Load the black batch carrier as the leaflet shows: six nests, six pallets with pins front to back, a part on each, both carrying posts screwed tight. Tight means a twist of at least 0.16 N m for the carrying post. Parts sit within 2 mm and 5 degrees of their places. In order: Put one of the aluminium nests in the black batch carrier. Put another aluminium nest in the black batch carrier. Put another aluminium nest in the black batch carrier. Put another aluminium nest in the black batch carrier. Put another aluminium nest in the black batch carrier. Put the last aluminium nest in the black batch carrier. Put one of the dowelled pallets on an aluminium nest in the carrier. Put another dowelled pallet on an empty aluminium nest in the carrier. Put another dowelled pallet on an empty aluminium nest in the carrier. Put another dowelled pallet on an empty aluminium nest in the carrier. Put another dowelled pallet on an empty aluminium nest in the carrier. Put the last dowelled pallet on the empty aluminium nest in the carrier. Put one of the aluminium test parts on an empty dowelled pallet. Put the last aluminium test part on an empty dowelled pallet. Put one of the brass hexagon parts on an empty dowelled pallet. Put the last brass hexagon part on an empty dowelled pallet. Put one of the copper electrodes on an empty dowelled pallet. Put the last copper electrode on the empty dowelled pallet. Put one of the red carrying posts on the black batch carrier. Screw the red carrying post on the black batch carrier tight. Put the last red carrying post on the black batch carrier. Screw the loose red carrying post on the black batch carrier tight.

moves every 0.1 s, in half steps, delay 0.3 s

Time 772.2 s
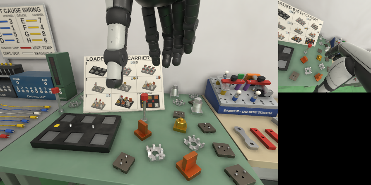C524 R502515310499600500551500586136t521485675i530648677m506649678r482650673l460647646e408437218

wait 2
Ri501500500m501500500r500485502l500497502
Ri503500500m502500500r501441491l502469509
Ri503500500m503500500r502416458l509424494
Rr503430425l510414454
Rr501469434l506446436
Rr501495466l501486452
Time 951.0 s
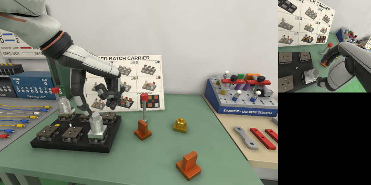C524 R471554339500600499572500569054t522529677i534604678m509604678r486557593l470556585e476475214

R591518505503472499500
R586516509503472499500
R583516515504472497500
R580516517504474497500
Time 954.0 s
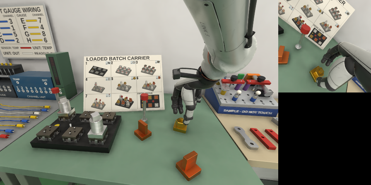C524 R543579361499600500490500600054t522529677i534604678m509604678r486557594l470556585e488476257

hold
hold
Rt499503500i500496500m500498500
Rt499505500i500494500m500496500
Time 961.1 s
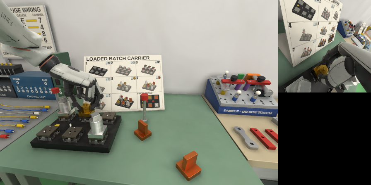C524 R444571370500600499592500540030t522541676i534592678m509593678r486561579l469560572e457477263

R501504498t501513497i499493498m500494498
R501502498t501500500i500499500m500499500
R501500498t500499500i500501500m500501500
Rt500499500i500502500m500502500
R502500497t500499500i500502500m500502500
R502498497t500498500i500503500m500503500
Rt500491500i500509500m500508500r500497504l501498504
Rt500490500i499509500m500508500r500496505l500498504
Rt500493500r500497509l501497508
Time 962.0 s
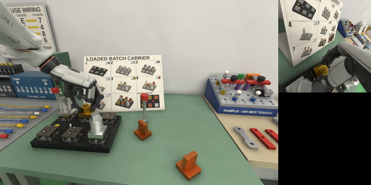C524 R444571370500600499592500540036t521538677i534595678m509595678r486561579l469560572e457477263

Rr500499506l500499505
R503496499m500501500l500500504
R501486498r500500503l501500502
R503472499r500500503l501500502
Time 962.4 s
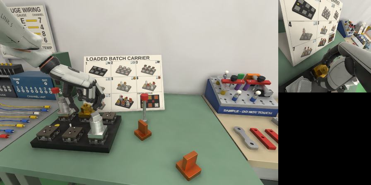C524 R444571370500600499592500540054t521529677i533604678m509604678r486557588l469556580e457477263

R507450499500496500500r500500503l501500502
R516432500501490498500r500500503l500500502
R537426504502476497500l500499502
R559430510503462495500
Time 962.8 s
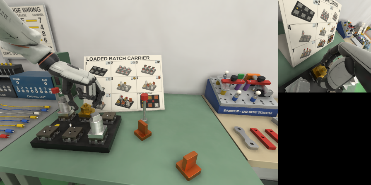C524 R444567370500600499592500540054t521529677i533604678m509604678r486557591l469557582e458476262

R568438510505454496500l501499501
R569444509505452496500
R564456508506456497500
R557470509506462497500
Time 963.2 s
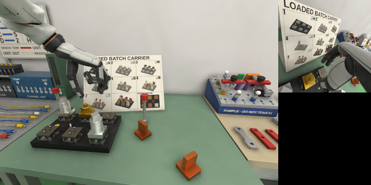C524 R455550373503600501577497563054t521529677i533604678m509604678r486557594l469556584e465473250

R541488505506474497500
R522504501505488498500
R507508499503496499500
R503502499
